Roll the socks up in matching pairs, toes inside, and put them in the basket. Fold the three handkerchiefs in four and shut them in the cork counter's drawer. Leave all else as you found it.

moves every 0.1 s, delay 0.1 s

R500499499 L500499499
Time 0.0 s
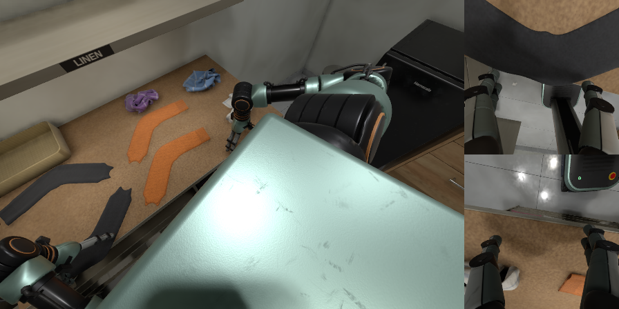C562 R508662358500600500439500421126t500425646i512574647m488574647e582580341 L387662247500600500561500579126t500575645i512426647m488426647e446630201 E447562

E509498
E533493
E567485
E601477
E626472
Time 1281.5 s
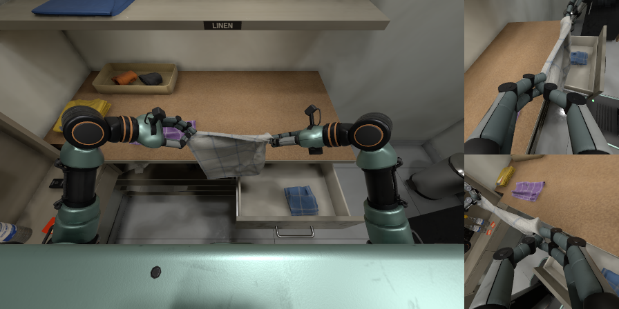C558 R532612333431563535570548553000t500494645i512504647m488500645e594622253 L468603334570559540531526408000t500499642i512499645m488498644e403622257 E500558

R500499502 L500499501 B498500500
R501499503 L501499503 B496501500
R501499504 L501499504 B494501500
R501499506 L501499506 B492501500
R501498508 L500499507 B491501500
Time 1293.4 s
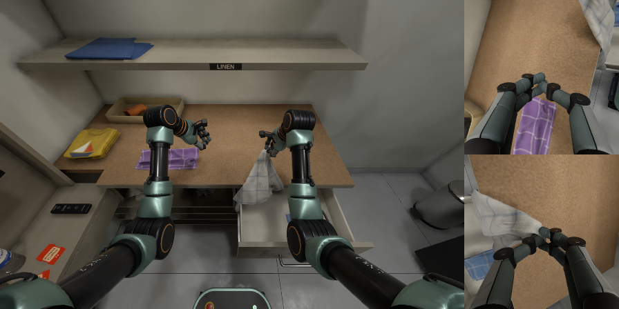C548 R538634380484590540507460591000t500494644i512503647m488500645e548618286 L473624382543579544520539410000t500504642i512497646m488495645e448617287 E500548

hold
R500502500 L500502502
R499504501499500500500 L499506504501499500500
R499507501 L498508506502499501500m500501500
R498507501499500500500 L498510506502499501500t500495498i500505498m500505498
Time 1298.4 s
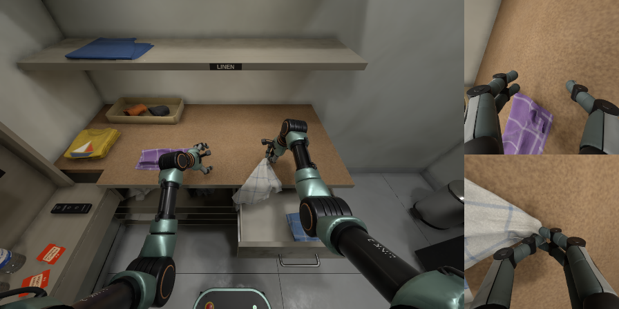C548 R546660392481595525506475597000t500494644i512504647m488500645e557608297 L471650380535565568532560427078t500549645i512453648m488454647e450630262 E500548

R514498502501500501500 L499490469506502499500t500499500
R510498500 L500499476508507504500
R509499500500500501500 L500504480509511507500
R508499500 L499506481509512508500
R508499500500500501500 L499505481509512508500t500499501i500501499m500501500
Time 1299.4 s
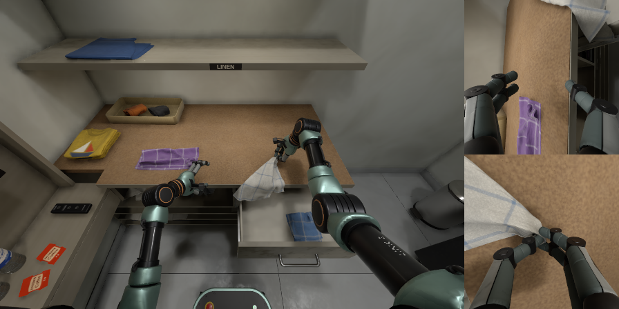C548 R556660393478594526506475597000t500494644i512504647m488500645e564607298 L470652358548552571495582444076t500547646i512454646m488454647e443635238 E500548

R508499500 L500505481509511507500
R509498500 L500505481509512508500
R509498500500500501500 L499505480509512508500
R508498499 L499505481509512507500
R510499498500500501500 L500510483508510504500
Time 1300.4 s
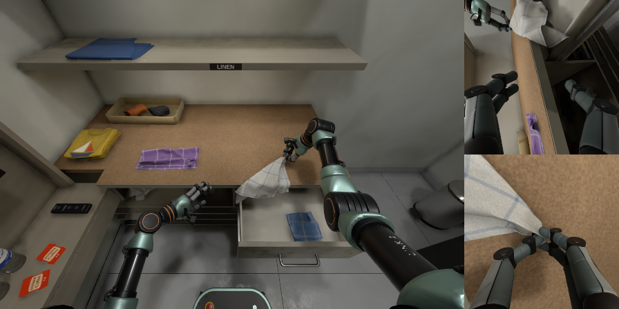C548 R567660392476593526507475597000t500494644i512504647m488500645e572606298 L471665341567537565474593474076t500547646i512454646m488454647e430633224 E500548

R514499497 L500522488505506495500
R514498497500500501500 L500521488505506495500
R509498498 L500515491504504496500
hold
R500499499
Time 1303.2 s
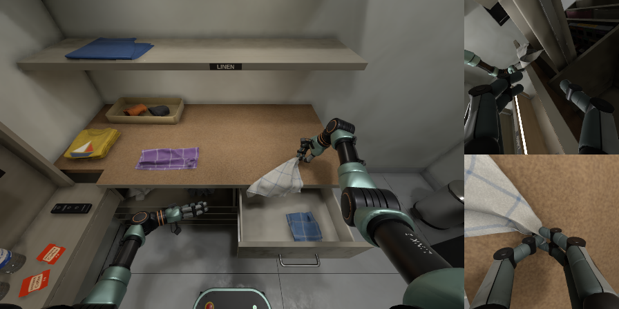C548 R582660392474593526508475597000t500494644i512504647m488500645e580601299 L466678338590517540461573556060t500539645i512462646m488463646e421632244 E500548

hold
L500499500
hold
R498499498 B500499500
R496498498 B500497500
R494499499 B500495500
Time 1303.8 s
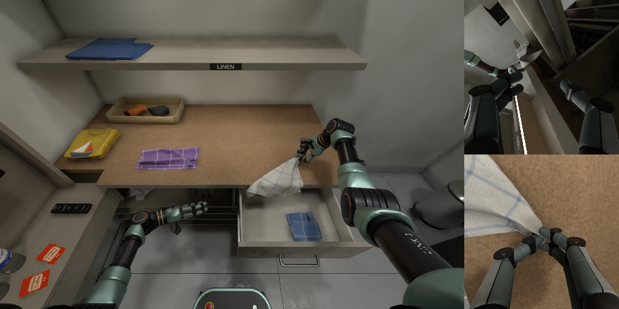C548 R582660392474593526508475597000t500494644i512504647m488500645e580602298 L466678339590517540462574556060t500539645i512462646m488463646e421632245 E500548

R493499499 B500493500
R492499499 B500491500
R490498499 B500489500
R488499499 B500487500
R486499499 B500486500
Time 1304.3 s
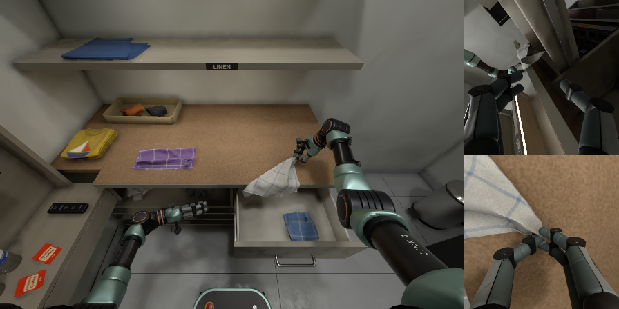C548 R577660392474593526508475597000t500494644i512504647m488500645e577603298 L466678339590517540462574556060t500539645i512462646m488463646e421632245 E500548

R486499498 B500486500
R485499498 B500485500
R483499499 B500484500
R484499499 B500483500
R485499499 B500483500
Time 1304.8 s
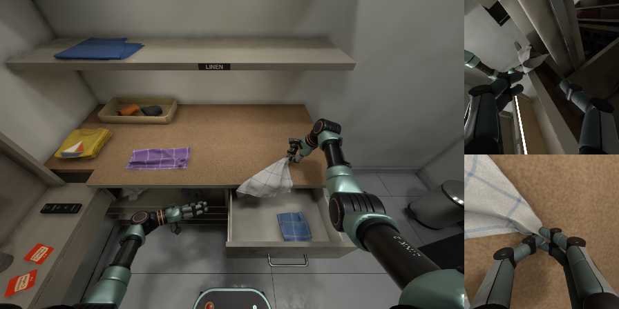C548 R569660392474593526508475597000t500494644i512504647m488500645e573605298 L466678339590517540462574556060t500539645i512462646m488463646e420632245 E500548

R483499499 B500483500
R483499499 B500484500
R484498499 B500485500
R486498498 B500486500
R487499498 B500486500
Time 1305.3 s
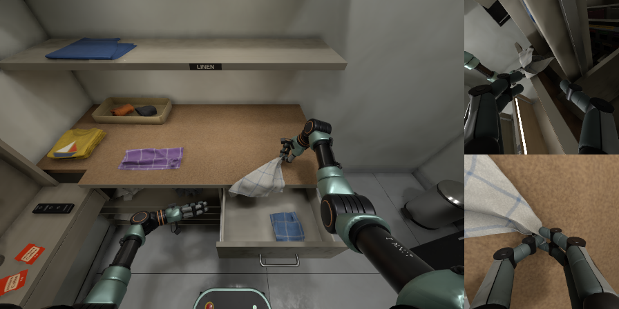C548 R561660392474593526508475597000t500494644i512504647m488500645e568607297 L466678339590517540461573556060t500539645i512462646m488463646e420632244 E500548

R488499499 B500487500
R489498500 B500489500
R492498499 B500492500
R492499499 B500493500
R494499499 B500495500
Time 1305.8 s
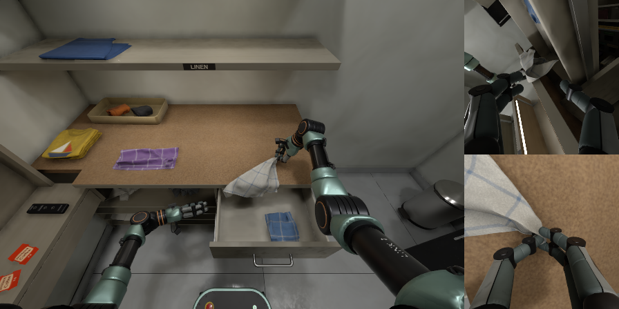C548 R555660392474593526508475597000t500494644i512504647m488500645e565608297 L466678339590517540461573556060t500539645i512462646m488463646e421632244 E500548

hold
B500499500
hold
hold
R500499499
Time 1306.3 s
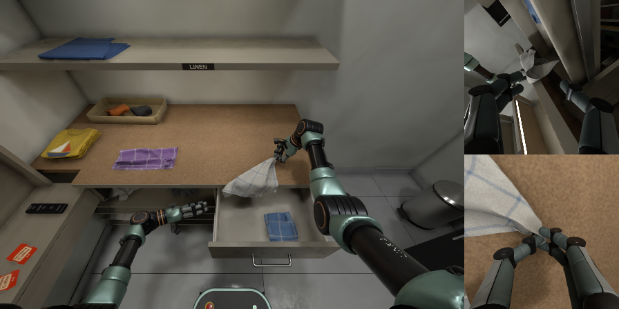C548 R555660392474593526508475597000t500494644i512504647m488500645e565608297 L466678339590517540462574556060t500539645i512462646m488463646e421632244 E500548

hold
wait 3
B500493500
B500478500
B500463500
B500454499
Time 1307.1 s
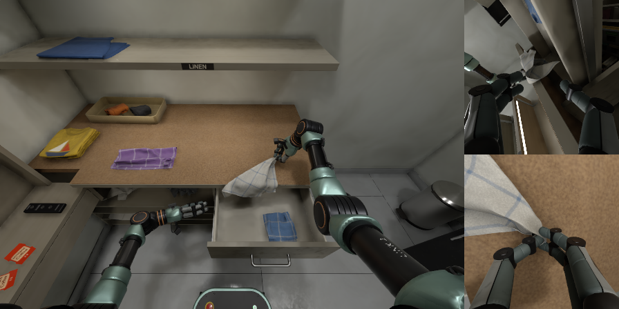C548 R555660392475593526508475597000t500494644i512504647m488500645e567608297 L468679339590516540462574556060t500539645i512462646m488463646e424632245 E500548

B499456499
B499467499
B500485500
hold
hold
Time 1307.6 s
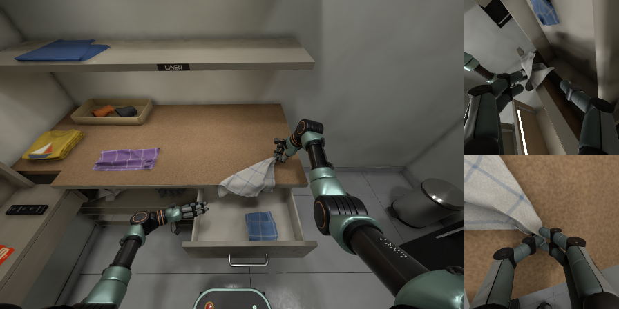C548 R553661392473593526508475597000t500494644i512504647m488500645e562608297 L465678339590518540461573556060t500539645i512462646m488463646e418632245 E500548

hold
hold
hold
hold
hold
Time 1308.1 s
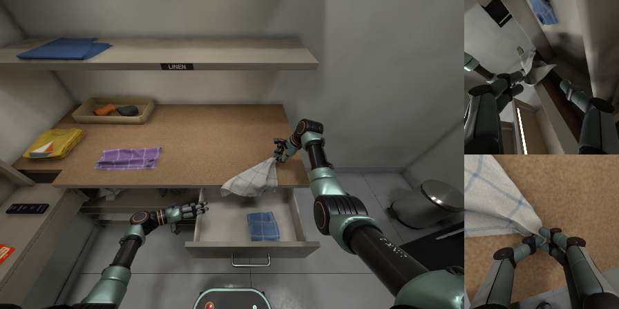C548 R554660392474593526508475597000t500494644i512504647m488500645e565608297 L466678339590517540461573556060t500539645i512462646m488463646e421632245 E500548

hold
hold
hold
L506500505500500501500t500497500i500503500m500503500
L512502511499499502500t500495500i500505500m500505500
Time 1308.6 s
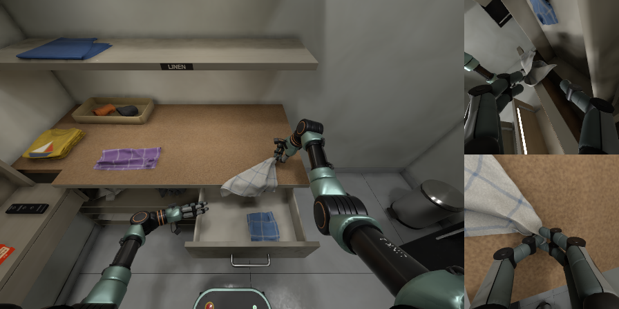C548 R554660392474593526508475597000t500494644i512504647m488500645e565608297 L466678339590517540462574556060t500539645i512462646m488463646e421632244 E500548

L514502514499499502500
L514503513499499503500i500502500m500502500
L514502512499499503500t500491498i500507499m500506499
L514502512499498503500t500497500i500502500m500502500
L514502513t500493499i500506499m500506499
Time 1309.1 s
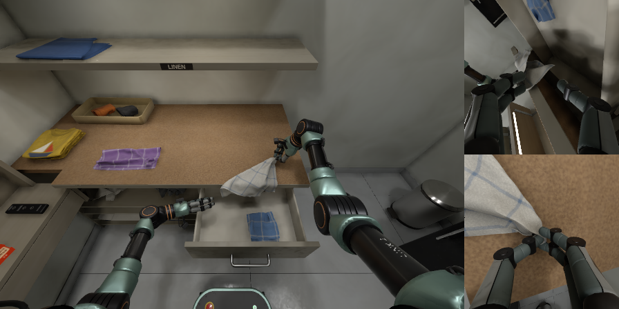C548 R554660392474593526508475597000t500494644i512504647m488500645e565608297 L474680346589522541457573554045t500531645i512469646m488469646e428633250 E500548

L513502513499499502500t500503501i500498501m500499501
L512503509
L510503505m500497501
L509503503i500499500
L509503503
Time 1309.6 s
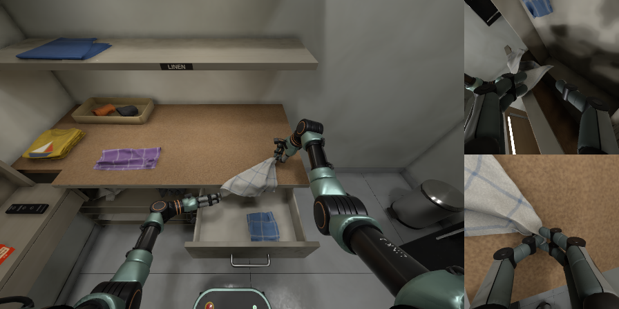C548 R554660392474593526508475597000t500494644i512504647m488500645e565608297 L480682351588524542455572552047t500532645i512468647m488469647e432633255 E500548

L509503503
L509504503
L509503503
L509503503
L507502502
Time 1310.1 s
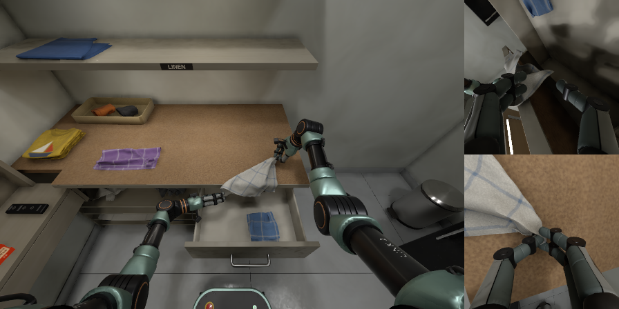C548 R554660392474593526508475597000t500494644i512504647m488500645e565608297 L485685353588524542455572552047t500533645i512468647m488468647e436632259 E500548

L506501502
L506500501
L506500501
L506501501
L506501502
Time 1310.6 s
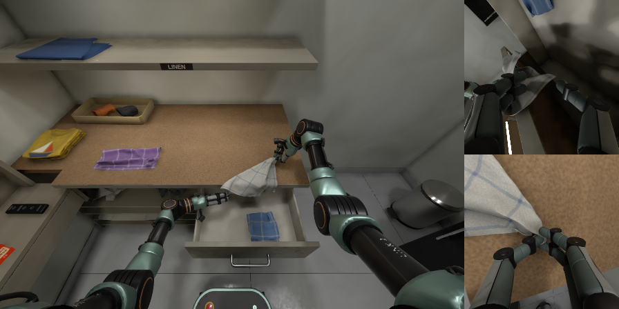C548 R554660392474593526508475597000t500494644i512504647m488500645e565608297 L488686354588524542455572552047t500533645i512468647m488468647e437631261 E500548

hold
hold
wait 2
Lt500496500i500504500m500505500
Lt500495500i500505500
Lt500495500i500505500m500505500
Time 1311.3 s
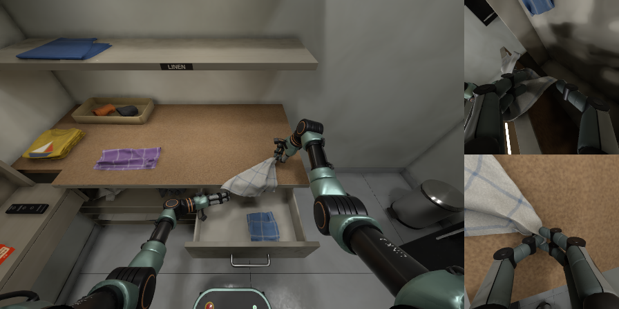C548 R554660392474593526508475597000t500494644i512504647m488500645e565608297 L490686355588524542455572552046t500532645i512469647m488469647e438631262 E500548

Lt500495500i500505500m500505500
Lt500495500i500505500m500505500
Lt500495500i500505500m500505500
Lt500495500i500505500m500505500
Lt500495500i500505500m500505500
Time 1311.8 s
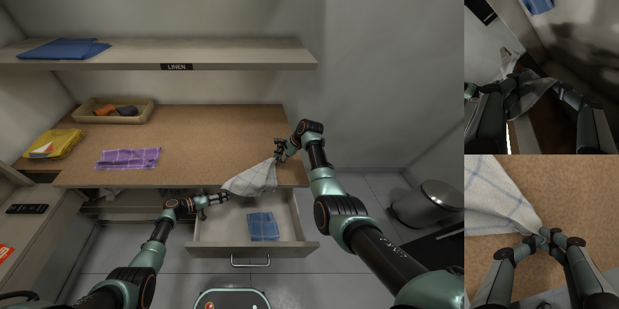C548 R554660392474593526508475597000t500494644i512504647m488500645e565608297 L489686355588524542455572552030t500524645i512477647m488477647e438631262 E500548

Lt500495500i500505500m500505500
Lt500495500i500505500m500505500
Lt500495500i500505500m500505500
Lt500495500i500505500m500505500
Lt500495500i500505500m500506500
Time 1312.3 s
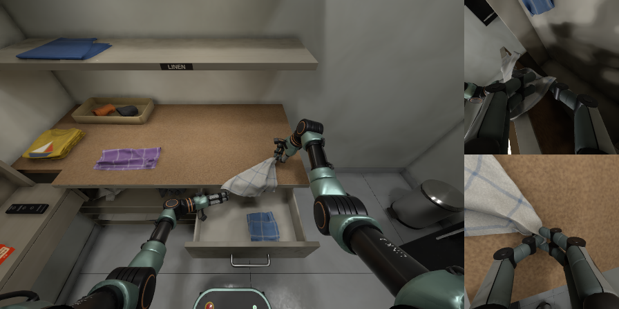C548 R554660392474593526508475597000t500494644i512504647m488500645e565608297 L489686355588524542455572552016t500516645i512484647m488484647e438631262 E500548

Lt500495500i500505500m500506500
Lt500495500i500505500m500506500
Lt500495500i500506500m500506500
Lt500495500i500506500m500506500
Lt500495500i500506500m500506500
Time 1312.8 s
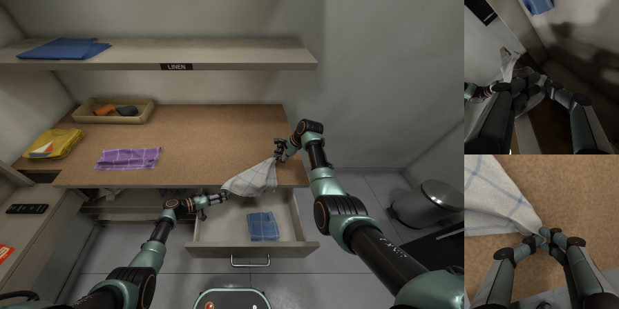C548 R554660392474593526508475597000t500494644i512504647m488500645e565608297 L489686355588524542455572552000t500508645i512492647m488493647e438631262 E500548

Lt500495500i500506500m500507499
Lt500494500i500506500
Lt500489495i500509496m500511495
Lt500478488i500517491m500519491
Lt500471482i500523487m500525487
L500498499m500524487
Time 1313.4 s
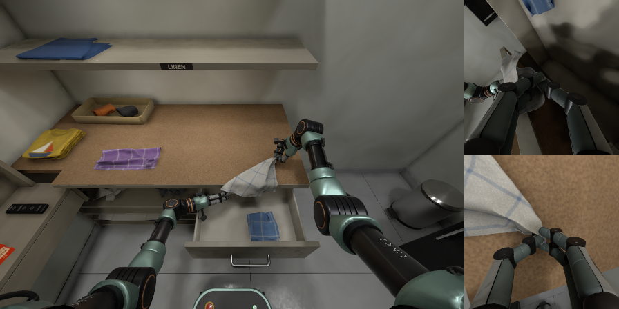C548 R554660392474593526508475597000t500494644i512504647m488500645e565608297 L490686355588524542455572552000t500505647i512496648m488495648e438631262 E500548

Lt500474483
hold
L500499499
hold
L500498499
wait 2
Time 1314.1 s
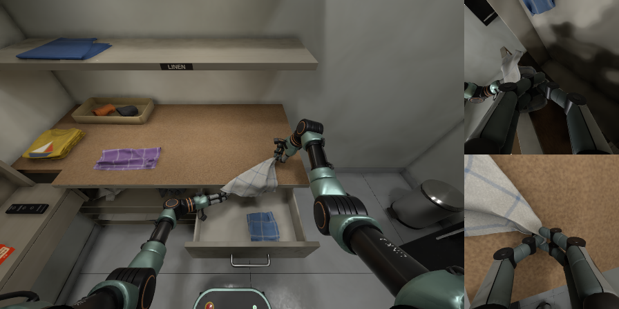C548 R554660392474593526508475597000t500494644i512504647m488500645e565608297 L490686355588524542455572552000t500504646i512497647m488496648e438631261 E500548

hold
L500498499
hold
hold
hold
L500498499
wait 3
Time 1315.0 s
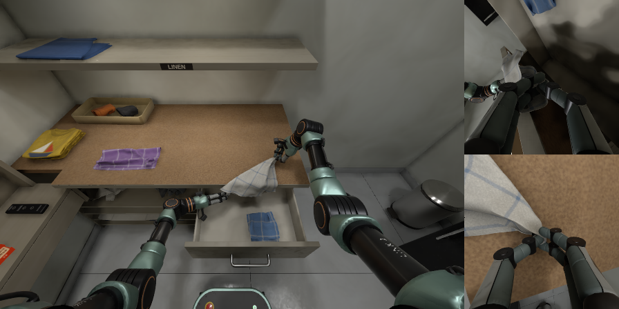C548 R554660392474593526508475597000t500494644i512504647m488500645e565608297 L490685355587524542455572552000t500504646i512497647m488496648e438631261 E500548

R500502498
R500504497
R500506497
R500505497
hold
hold
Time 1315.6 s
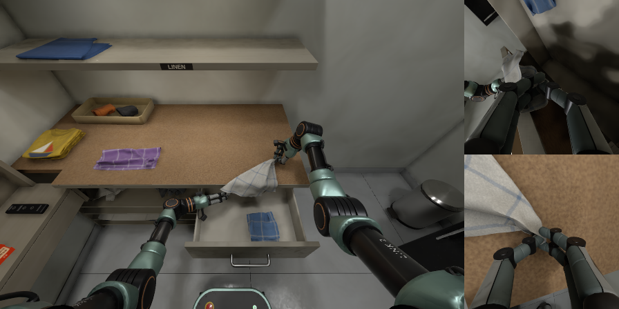C548 R554663391474593526508475597000t500494644i512504647m488500645e565609296 L490685355588524542455572552000t500504646i512497647m488496648e438631261 E500548

hold
R500499500t500521487i500480489m500486492
R500499501t500511493i500491494m500496496
R500499502t500492500i500510499m500514501
R499499502t500479501i500518499m500519501
R499498502t500477502i500522500m500524502
